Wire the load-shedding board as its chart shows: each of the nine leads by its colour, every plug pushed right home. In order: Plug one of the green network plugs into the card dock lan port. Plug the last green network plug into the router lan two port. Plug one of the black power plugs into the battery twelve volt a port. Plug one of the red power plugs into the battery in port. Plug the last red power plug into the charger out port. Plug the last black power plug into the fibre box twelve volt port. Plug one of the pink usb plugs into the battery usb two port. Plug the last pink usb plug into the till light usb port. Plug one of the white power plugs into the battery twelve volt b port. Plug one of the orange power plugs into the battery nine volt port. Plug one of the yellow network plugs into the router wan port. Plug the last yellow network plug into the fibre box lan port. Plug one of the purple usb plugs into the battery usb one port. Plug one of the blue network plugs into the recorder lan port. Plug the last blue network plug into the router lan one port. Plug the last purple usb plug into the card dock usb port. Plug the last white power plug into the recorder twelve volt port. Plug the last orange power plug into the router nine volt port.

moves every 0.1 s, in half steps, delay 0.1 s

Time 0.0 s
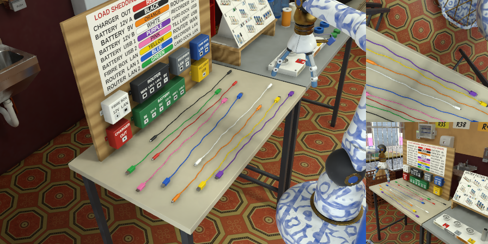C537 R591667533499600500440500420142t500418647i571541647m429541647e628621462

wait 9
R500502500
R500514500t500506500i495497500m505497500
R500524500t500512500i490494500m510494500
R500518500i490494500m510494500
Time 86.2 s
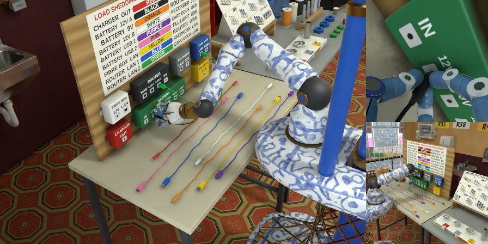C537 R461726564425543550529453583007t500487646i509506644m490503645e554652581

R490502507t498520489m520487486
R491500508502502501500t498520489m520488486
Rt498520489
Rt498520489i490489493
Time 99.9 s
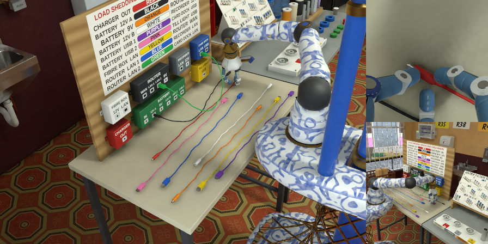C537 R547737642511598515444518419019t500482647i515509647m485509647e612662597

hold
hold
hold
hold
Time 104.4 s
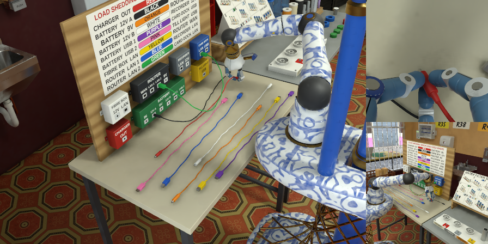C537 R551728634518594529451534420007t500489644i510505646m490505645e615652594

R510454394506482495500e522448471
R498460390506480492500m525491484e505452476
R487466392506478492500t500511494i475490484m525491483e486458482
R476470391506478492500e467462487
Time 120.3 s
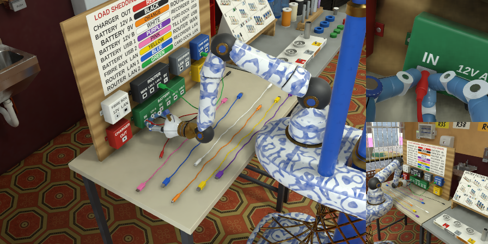C537 R453726555414509550550522584005t500484646i506505644m495505643e528645545

R492502507t500498499i504501500m496501500
Rt500497500i503501500
Rt500493500i508504501m493504501
Rt500492502i511505503m492504503
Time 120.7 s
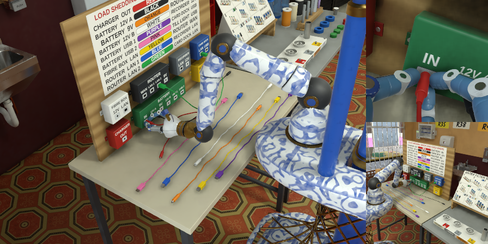C537 R452726556414510549550522584010t500483645i509507643m491506643e529645545

Rt500491502i513506504m492504503
Rt500492502i513506505m494503503
Ri513507505
R498498503t500501500i505502503m501499500
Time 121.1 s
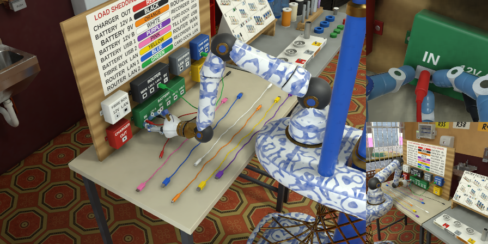C537 R452727556414510549550521584024t500475646i513508643m483510646e529645545

Rt500511496i495497498m511494495
R499498502t500520492i484491491m521488488
R500498500t500523489i477487485m526485482
R503498500t500496503i509505505m490506504
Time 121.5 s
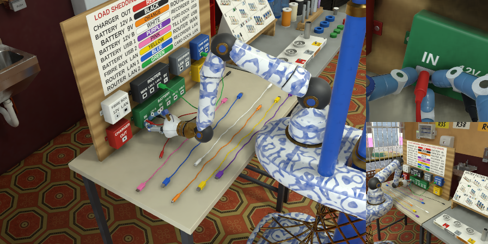C537 R452726556414510550551521584011t500482644i510506642m491505642e529645545

R506498499t500493504i514507506m484509507
Rt500492504i516508507m481511508
R504500498i509504503m490505504
R504500498t500499500i506503503m498501501
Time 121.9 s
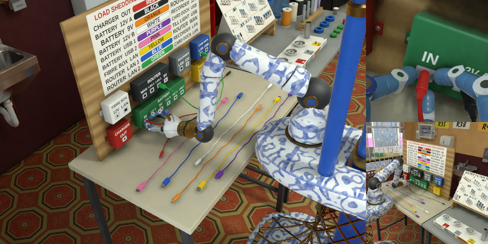C537 R453726555414510550551521584025t500478647i516509645m482511646e529645545

R504498498t500502499i504502502m502499499
R506498495
R513498490
R523498483i498499499m501499500
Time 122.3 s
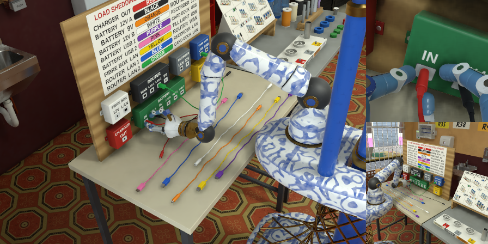C537 R454726555414510550551521584031t500478647i522512648m480512647e529645545

R533496477
R542494472i497499499
R546490467498502499500
R541486466492504494500
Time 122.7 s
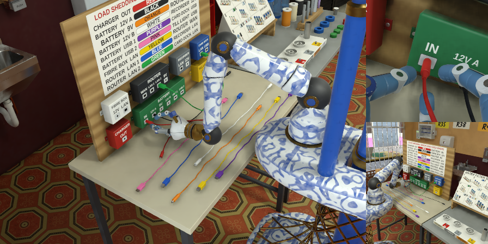C537 R461725550414510549550521584029t500478646i520511647m481511647e529643543

R531484466484508488500
R523478467476516479500
R514474468466520472500
R509474469457522467500
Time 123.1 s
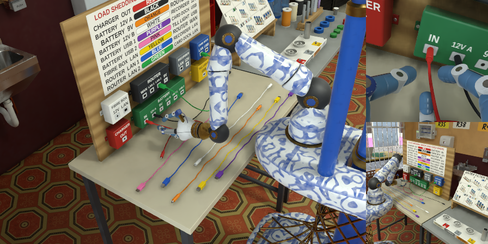C537 R468722542419524553558526577028t500478646i519511647m481511647e533634541

R506476469453522466500
R503478470452518468500
R502480474452516468500
R500482477452514468500
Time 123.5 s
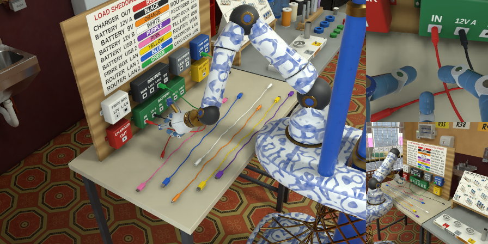C537 R471719536437559551576532557028t500478646i519511647m481511647e546619541

R496484479452510468500
R494488485453502466500e524506551
R494492488456494466500e512528570
R492494491463482466500
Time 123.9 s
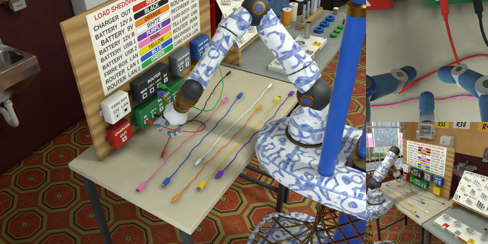C537 R471717531458586529587529540028t500478646i519511647m481511647e554615547

R492498494469470468500
R492500497478462473500
R494502498486454479500
R494506495491450486500
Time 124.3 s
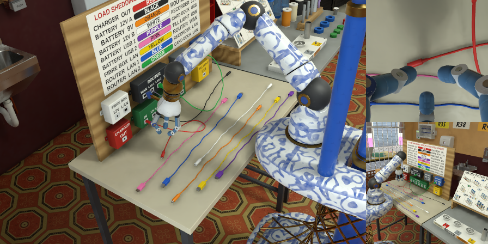C537 R470716528477597502584518552028t500478646i519511647m481511647e552626561

R494510495493448490500
R494512495495446494500
R492516494495446496500
R490520493494446498500
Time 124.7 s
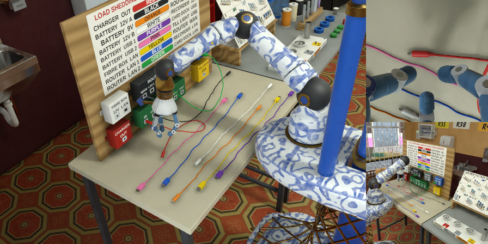C537 R469718526489599490559515580028t500478646i519511647m481511647e548637567

R490524493496448499500
R490528493496458499500
R494528495496470499500
R497522498498484499500
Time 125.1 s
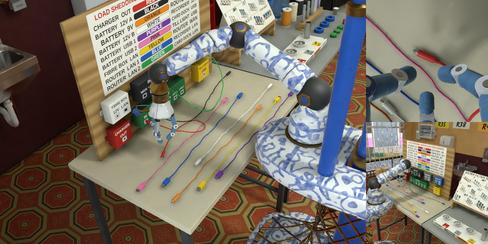C537 R467723524496599484526517595028t500478646i519511647m481511647e543647568

R498514499
hold
hold
hold
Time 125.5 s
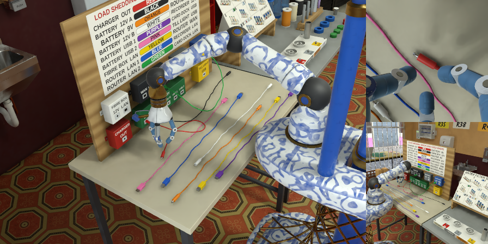C537 R467727524498598483519518597028t500478646i519511647m481511647e541650568

hold
Rt500503500i497498500m503499500
R500504500t500505498i493496497m506497497
R500508500499500502500t500517492i478487487m521488488
R500508500t500502500i497498499m503498499
R498508499t500510496i487492493m513493493
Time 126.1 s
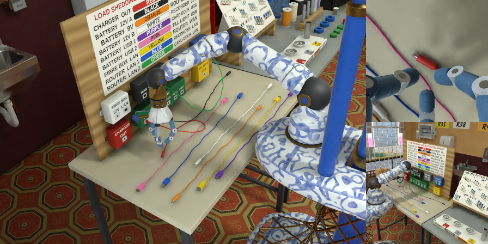C537 R467728524497598482519518597013t500484644i512507644m488507644e541650569

R498510499500498500500t500492505i509506506m491505506
R498510499
R498510499i509506505
R500510497t500497501m496503502
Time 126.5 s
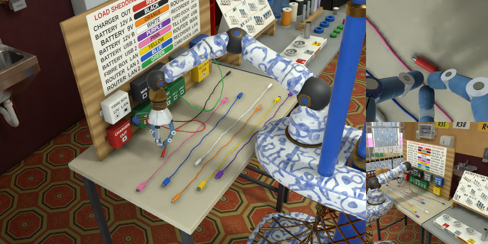C537 R467730524497598482518518597011t500485646i511506645m488506645e541651569

R501510498
R500508500
R498508499499500502500
R498510499
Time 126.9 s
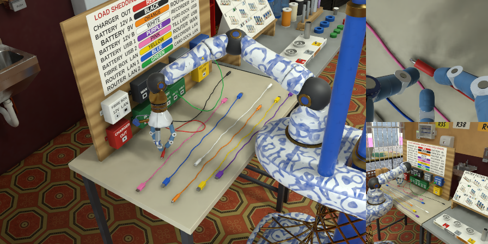C537 R466732523497598482518518597020t500482647i515509647m485509647e540652569

R500510500
R500510500
R500508500
R500506500
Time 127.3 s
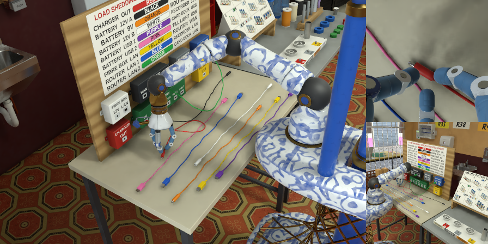C537 R466734523497598482518519597020t500482647i515509647m485509647e540654569

R500506500
R503506500
R503504500
R503504500
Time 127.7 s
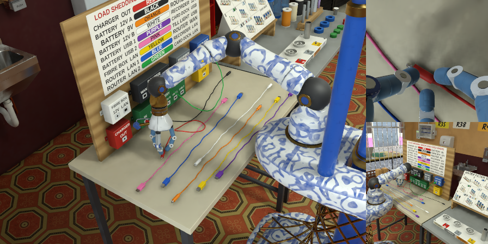C537 R466736523497598482518519597020t500482647i515509647m485509647e540654569

R503504500
R503504500
R501504498
R500504500
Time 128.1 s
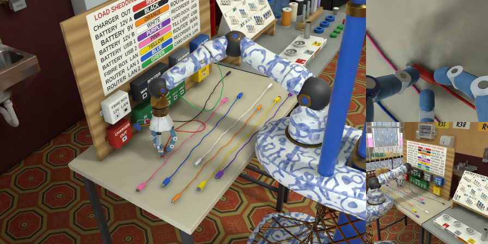C537 R467737523496598482518519597020t500482647i515509647m485509647e540655569

R502504501
R503504500
R500500500
hold
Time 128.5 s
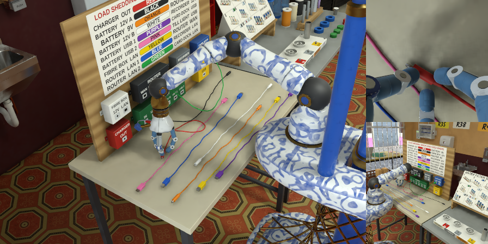C537 R467738523496598481518519597020t500482646i515509647m485509647e540655569

hold
hold
hold
hold
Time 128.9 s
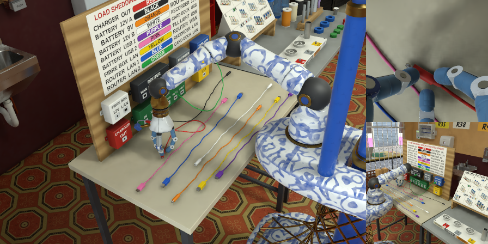C537 R467738523496598481518519597020t500482646i515509647m485509647e540655569

R500498497t500501500
R499498492
R499500492
R499504494
R500506497t500499500
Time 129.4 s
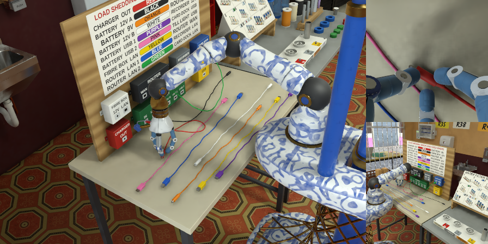C537 R467737522496598482518519597019t500483646i515509647m485509647e539655569

R500508500
R500508500
R500508497
R500510497
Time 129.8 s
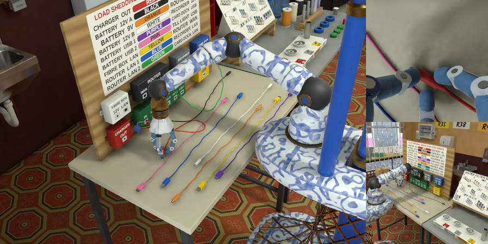C537 R467738522496598481518519597019t500483646i515509647m485509647e539655569

R500510497t500497502
R500508497
R500508497t500496503
R501508498t500496503
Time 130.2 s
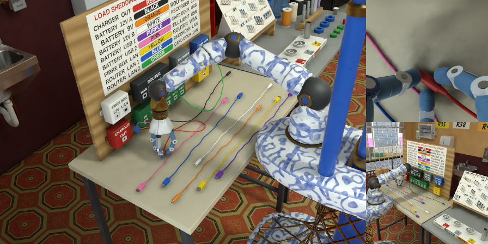C537 R466739521496598481518519596019t500484645i515509647m485509647e539656568

hold
hold
hold
R500508500t500499500i496497500m504498500
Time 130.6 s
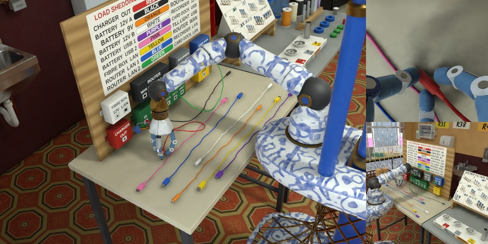C537 R466739520496598481518519596019t500482647i515509647m485509647e539656568

Rt500499500
R501508498500500500500t500500501i495497500m504497500
R500506500497500500500t500499501i495497500m505497500
R500506503492500501500t500498501i499500499m502498500
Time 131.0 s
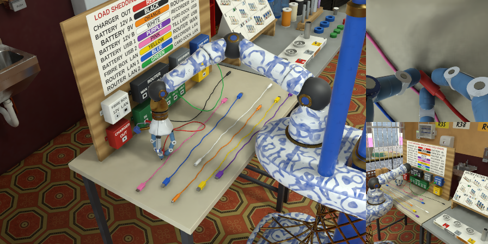C537 R466739520496598481518520596014t500483646i513507647m488507647e539656568

R500506503486500502500t500501499i495497497m505498497
R502504501486500502500t500505498i492496495m507497495
R500500503486500502500
R500494503t500505498i491496496m507497496
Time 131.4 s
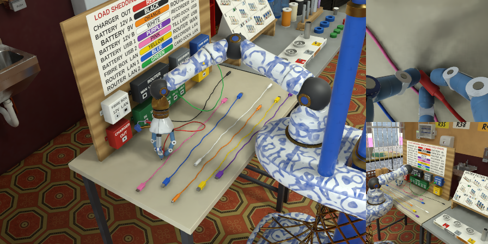C537 R466739520495596472517528594012t500483646i512506647m489506646e541659572

R502486501t500505498i491495495m508496496
R501478498t500505498i489495495m509496496
R500476500i489495494m510496495
R500484500
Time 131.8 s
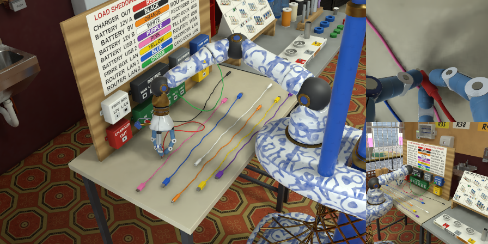C537 R466736520494595469517532593009t500486645i511505646m489505646e542659573

R500494500m511497494
hold
Rm511497495
Ri489496494
